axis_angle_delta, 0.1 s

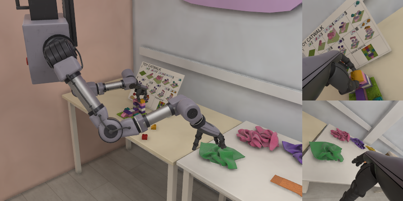R 594 -424 196, 0 0 -100, 100 0 0, 96, tips 15 -12 123, 26 105 124, 5 106 125, -16 106 122, -40 102 103. L 547 373 84, 2 2 -100, -84 -54 -2, 13, tips 15 -27 124, 22 -66 125, 5 -45 63, -12 -43 56, -28 -40 50. Base. Camera -3 -1400 910, 30 86 -41, 95 -33 1

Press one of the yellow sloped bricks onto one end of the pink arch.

right position: -0.2 -0.1 0.0; rotation: -0.64 0.77 -0.05 0.1; thumb: 0.0 0.0 0.0
left position: -0.4 -0.1 -0.7; rotation: -0.16 0.98 -0.06 0.8; gripper: 0.0; thumb: 0.4 -1.8 -0.5; index: -0.1 1.9 -0.6; middle: 0.0 0.0 0.0; ring: 0.0 0.0 0.0; little: 0.0 0.0 0.0
base: 0.0 0.0 0.0
